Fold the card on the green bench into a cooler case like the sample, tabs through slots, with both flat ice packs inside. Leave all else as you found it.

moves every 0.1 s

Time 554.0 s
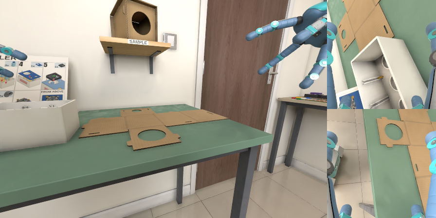C513 R559490320424564507532527591126t500427623i572500623m500572623r428500623e634497268 L418503311553565555551527419126t500573623i573500623m500427623r427500623e354490224 E496513

R500499499 L500499499
E504510
E515535
E530569
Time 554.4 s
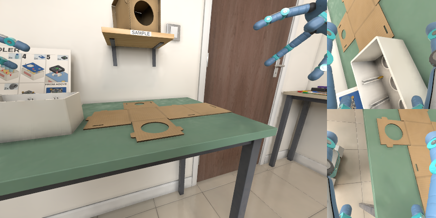C518 R562488318424564510535528590126t500427623i572500623m500572623r428500623e635495263 L421501314554565553548527417126t500573623i573500623m500427623r427500623e354488229 E498517

E544599
E552616
E551616
E543597
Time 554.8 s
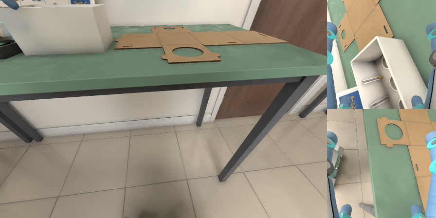C545 R581476305428564526553528580126t500427623i572500623m500572623r428500623e640484237 L442490332564565540530527408126t500573623i573500623m500427623r427500623e358476263 E510545

E528563
hold
hold
hold
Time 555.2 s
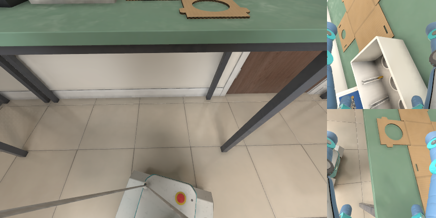C555 R586473302430564531559528576126t500427623i572500623m500572623r428500623e640481229 L449486338567565535523527407126t500573623i573500623m500427623r427500623e360473275 E514554

hold
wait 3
R500496499 L500496499
R500491499e500493500 L500491499e500495500
R500486499e499488499 L500486499e501490500
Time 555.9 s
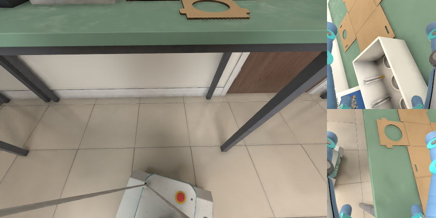C555 R586472301430564531559528576126t500427623i572500623m500572623r428500623e640481229 L449485338567565535523527407126t500573623i573500623m500427623r427500623e360474275 E514554

R500482499e499483499 L500482499e501485499
R500479499e499480499 L499479499e501482499
R500475499e499477500 L499475500e501480500
R499472499e499476501 L500472500e501478501
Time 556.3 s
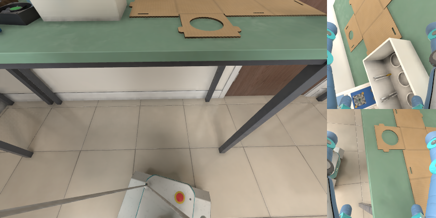C555 R586472301430564531559528576126t500427623i572500623m500572623r428500623e640481229 L449485338567565535523527407126t500573623i573500623m500427623r427500623e361475275 E514554

R499475499e499478500 L500475499e501479500
R500477500e499478499 L500477499e500480499
R500478500e499478499 L500478500e500479499
R500478499e499479499 L500478500e500479499
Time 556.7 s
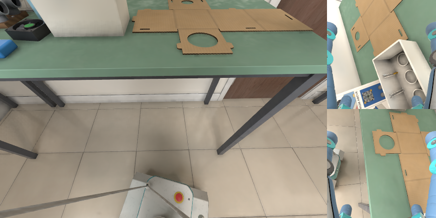C555 R586472302430564531559528576126t500427623i572500623m500572623r428500623e639481229 L450485338567565535523527407126t500573623i573500623m500427623r427500623e361475276 E514554

R500478499e499479499 L500477499e500480499
R500477499e499478499 L500477499e500480499
R500476499e500477499 L499476499e500478499
R500478500e500479499 L499479499e500480499
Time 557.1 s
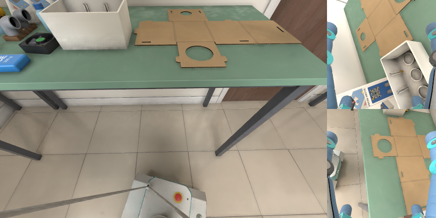C555 R586472302430564531559528576126t500427623i572500623m500572623r428500623e639481229 L449485338567565535523527407126t500573623i573500623m500427623r427500623e361476276 E514554

R500479500e499481500 L500480499e500481499
R499479499e499481499 L500479500e500481500
R500479499e500480499 L500478500e500480500
R500481499e500482499 L500481499e500483499
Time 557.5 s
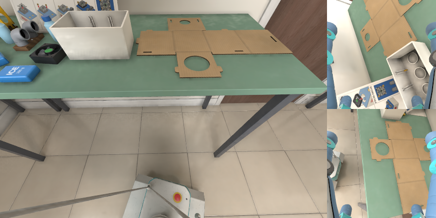C555 R586472302430564531559527576126t500427623i572500623m500572623r428500623e639481229 L450485339567565535523527407126t500573623i573500623m500427623r427500623e362476276 E514554

R500481499e499482499 L500481499e500483499
R499479500e500480499 L500479500e500480499
R500479500e500479500 L500479499e500480499
R500479499e500480499 L500479499e500481499
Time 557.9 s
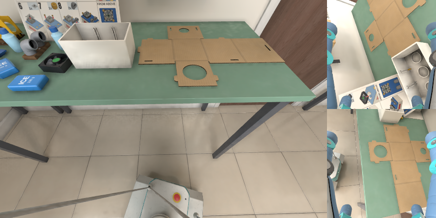C555 R586473302430564531559528576126t500427623i572500623m500572623r428500623e639481229 L450486339567565535523527407126t500573623i573500623m500427623r427500623e362476276 E514554

R500481499e500481498 L500481499e500481499
R500485499e500484498 L499485500e500483498
R500490499e500490498 L499490500e500490499
Le499495499
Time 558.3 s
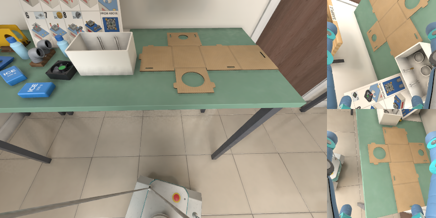C555 R586475302430564531559528576126t500427623i572500623m500572623r428500623e639481228 L450488339567565535523527406126t500573623i573500623m500427623r427500623e362476275 E514554

L500498499
hold
hold
L500498499
B500500499
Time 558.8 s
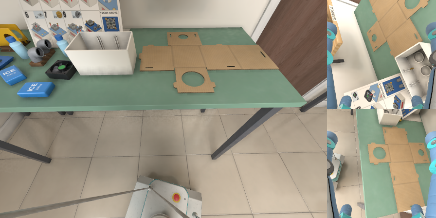C555 R586474302430564531559528576126t500427623i572500623m500572623r428500623e639481228 L450487339567565535523527407126t500573623i573500623m500427623r427500623e362475275 E514554

B500500492
B500500477
B500500460
L501498499 B500499448
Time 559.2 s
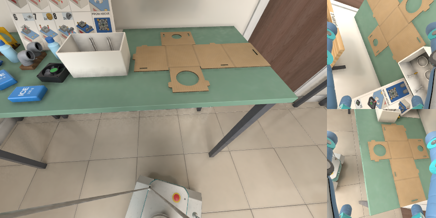C555 R586474302430564531559527576126t500427623i572500623m500572623r428500623e639481228 L450487339567565535523527407126t500573623i573500623m500427623r427500623e362476275 E514554

R501499500 L502499501 B500497439
R501499500 B500496432
B500494431
R500499499 B500492435
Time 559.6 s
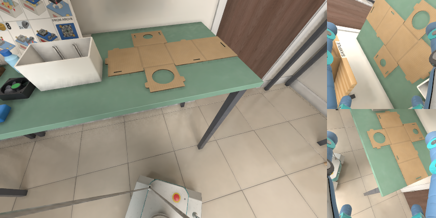C555 R586474302430564531559527576126t500427623i572500623m500572623r428500623e639481228 L450487339567565535523527407126t500573623i573500623m500427623r427500623e362476276 E514554

B500490443
B501488453
B501487466
B501486483
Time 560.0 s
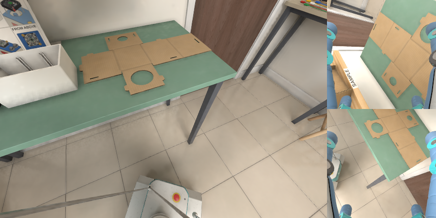C555 R587474302430564531559527576126t500427623i572500623m500572623r428500623e639481227 L450487339567565535523527407126t500573623i573500623m500427623r427500623e362476276 E514554

R498498500 L498499499 B507485494
R498497499 L497498497 B520484499
R501500502 L501499501 B535485514
B543486522
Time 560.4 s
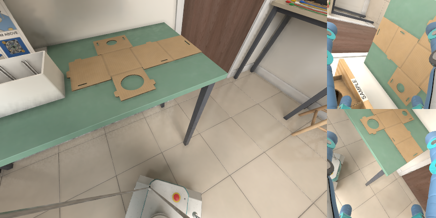C554 R586474302430564531559527576126t500427623i572500623m500572623r428500623e639481230 L450487339567565536523528407126t500573623i573500623m500427623r427500623e361476277 E514554

B544487523
L499498497 B537488523
R500496494 B523488523
B509488527
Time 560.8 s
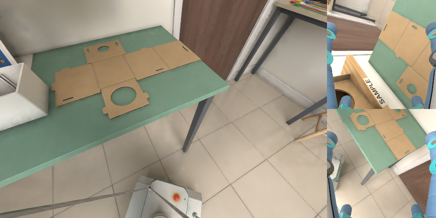C555 R586474302430564531559528576126t500427623i572500623m500572623r428500623e638480227 L450487338567565535523527406126t500573623i573500623m500427623r427500623e361475274 E514554

B503488531
R498498498 L498498498 B501490529
B501491537
B501491548
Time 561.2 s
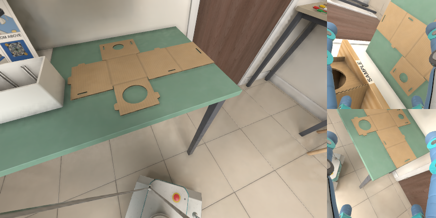C555 R586474302430564531559528576126t500427623i572500623m500572623r428500623e638481229 L449487339567565535523527407126t500573623i573500623m500427623r427500623e361475275 E514554

R499499500 B501493557
L499499499 B501494564
L499499500 B502496569
B502498573
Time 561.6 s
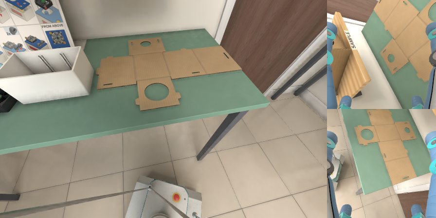C555 R586474302430564531559527576126t500427623i572500623m500572623r428500623e638481229 L449487339567565535523527407126t500573623i573500623m500427623r427500623e361475275 E514554

R500499501 B502499576
B503502573
B503504569
R500499500 B502505564
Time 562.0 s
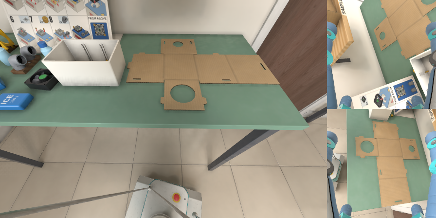C555 R586474303430564531559528576126t500427623i572500623m500572623r428500623e638481229 L449487339567565535523527407126t500573623i573500623m500427623r427500623e361475275 E514554

B502507555
B502509542
B501511529
B500511517
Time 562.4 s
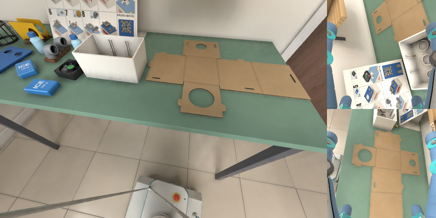C555 R586474302430564531559528576126t500427623i572500623m500572623r428500623e638481229 L449487339567565535523527407126t500573623i573500623m500427623r427500623e361475275 E514554

R501498498 L502498499
R501498496
hold
hold
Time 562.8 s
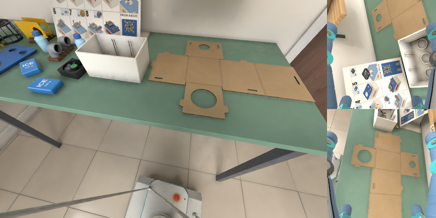C555 R586474302430564531559527576126t500427623i572500623m500572623r428500623e639481228 L450487339567565535523527407126t500573623i573500623m500427623r427500623e362475275 E514554

hold
B500500500 E495500
E477500
E455500
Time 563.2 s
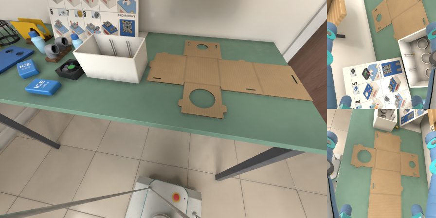C555 R584474304429564529557527578126t500427623i572500623m500572623r428500623e639481232 L447487337566565537525527407126t500573623i573500623m500427623r427500623e360475271 E513554

E443500
E452500
hold
hold
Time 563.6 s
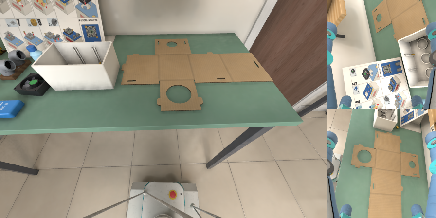C555 R567474320425564514539527588126t500427623i572500623m500572623r428500623e635481261 L426487324557565550544527414126t500573623i573500623m500427623r427500623e355475242 E501554

hold
hold
hold
hold
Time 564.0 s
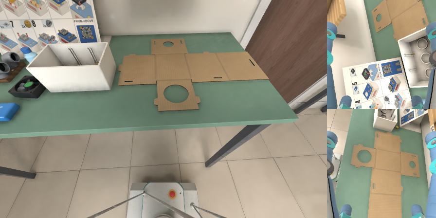C555 R566474321425564513538527588126t500427623i572500623m500572623r428500623e635481262 L425487323556565551545527415126t500573623i573500623m500427623r427500623e355475240 E500554

hold
Ri502500499r498500499
Ri509500496r491500496
Ri512500494r488500494
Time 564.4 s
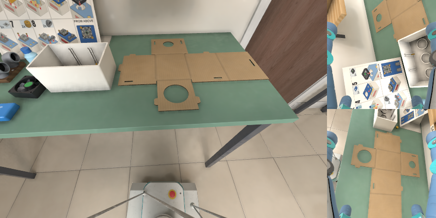C555 R566474321425564513538528588126t500427623i574500622m500572623r426500622e635481262 L425487323556565551545527415126t500573623i573500623m500427623r427500623e355475240 E500554

Ri520500488r480500488
hold
Ri513500491r487500491
hold
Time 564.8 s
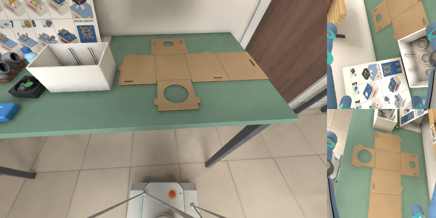C555 R566474321425564513538528588126t500427623i593500611m500572623r407500611e635481262 L425487323556565551545527415126t500573623i573500623m500427623r427500623e355475240 E500554

hold
R500499499499501500500t500501500m500499500 L499499499499499499500t500499500i499500500m500501500r501500500
R498504499495506503500t500509500m500491500 L496502499496494496500t500491500i491500500m500509500r509500500
R495509498490511507500t500512500m500488500 L492507499493488492500t500493502i494500502m500506502r506500502
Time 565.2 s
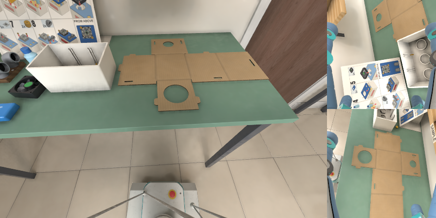C555 R566475321424563513541531586126t500429623i595500610m500570624r405500610e635481261 L424488323556565551549524416126t500571623i571500623m500430623r430500623e355475239 E500554

R492515496483518511500t500511500m500489500 L488512498488480487500t500487503i480500504m500520504r520500504
R489520496478523514500t500509499m500490499 L483515497484474483500t500498499i497500499m500503499r503500499
R487523496474526517500t500507500m500490500 L480517497482471480500i500500498m500500498r500500498
R487524496472526519500t500505500m500489500 L480519497481469478500t500503498i504500497m500496497r496500497
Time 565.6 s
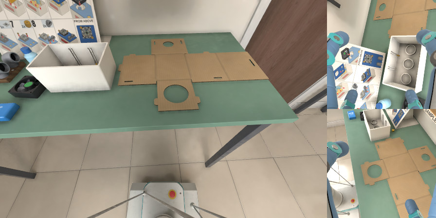C555 R561483320417552521554564554100t500443623i595500610m500556623r405500610e638488254 L417494322552564556578491438109t500563624i560500625m500440625r440500625e353476231 E500554

R488524496470524521500t500505500m500488500 L479519497481469476500t500499500
R488522496470521524500t500506500m500489499 L479518497482470474500t500489501i482500501m500518501r518500501
R488521496470519526500t500507500m500489495 L479519498482471473500t500498500i499500500m500501500r501500500
R489521496470518527500t500508500m500488491 L479518498483471471500
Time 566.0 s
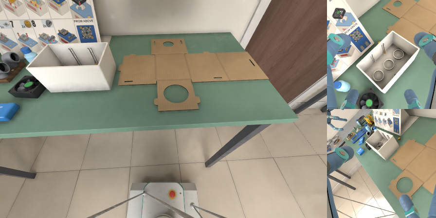C555 R555493318410532530534594501080t500450623i595500610m500543622r405500610e637499243 L407503321549562562584447487098t500557624i554500624m500446624r446500624e353480223 E500554

R489520496471517527500t500508500m500487489 L480517498485471470500
R489519495471516528500t500508498m500490492 L480517497486472470500
R489519496470515528500t500508495m500496496 L480517497487472470500e506522480
R488518496470515528500t500510491m500497498 L481516497488472469500
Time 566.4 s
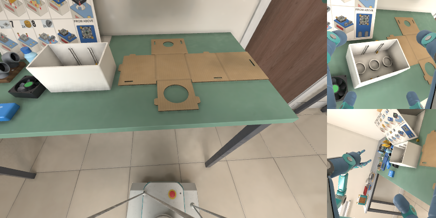C555 R551501317410509543487588454057t500460621i595500610m500530612r405500610e634510233 L398511321547554570547418532109t500561623i561500623m500439623r439500623e355488214 E500554

R488518496470514528500t500511489 L481515498489471470500
R488517496470514528500t500509495m500496498 L480516497488469471500
R488517496468514526500t500507500i499500500m500488495r501500500 L480516497487468473500
R487517496467513525500t500497502i502500498m500500501r498500498 L480515498486468474500e509519491
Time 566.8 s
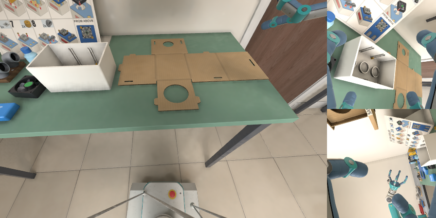C555 R546509316420497560445544429042t500471614i594500610m500526610r406500610e633513227 L389519320534549580488418556109t500561623i561500623m500439623r439500623e357494206 E500554

R486516497467512523500t500499498i502500498r498500498e518465527 L480515498485468476500e512525497
R487516498465511519500t500500497m500504502e514463536 L480515498484468478500
R488517498462510516500t500502497i502500498m500503501r498500498e507468537 L479514499483467478500
R486520497460509514500i502500498m500502500r498500498e500474538 L478514499483466478500
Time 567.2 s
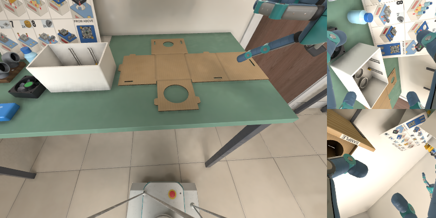C555 R540518315430511571428484432043t500471612i594500611m500527611r406500611e638499241 L380526319513561578435446553109t500561623i561500623m500439623r439500623e362504207 E500554

R485520497459510513500 L479514498484465478500
R484520497459510511500i502500498r498500498 L479513498486464478500
R483519496458511509500 L479512499488464478500
R482519497458513507500 L479512499490463479500
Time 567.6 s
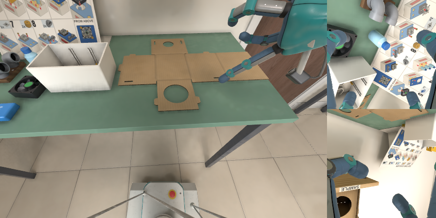C555 R533528313437543565427439470044t500471611i592500612m500529611r408500612e635492257 L370533318497575566403482516109t500561623i561500623m500439623r439500623e366512214 E500554

R482519497460516506500i502500498r498500498 L480512499492461481500
R482519497461520504500 L481511499494461482500
R482518496463524503500i502500498r498500498e469508531 L481510498497460483500
R483517496465527500500i502500498r498500498 L481510498498459484500
